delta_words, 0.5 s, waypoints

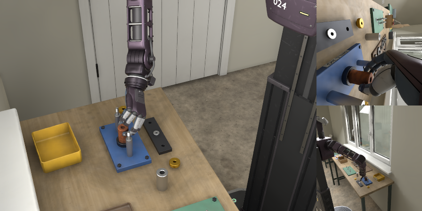R -96 870 907, -56 77 -31, 48 -1 -88, 26, tips 12 19 105, 20 57 106, 6 58 106, -8 34 56, -18 33 50. Base. Camera 939, 0 65 76, 100 0 0

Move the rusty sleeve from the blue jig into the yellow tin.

R left 1 up 10 close 17t503528490i498485496m499486495r500500497l501500497 B500500500
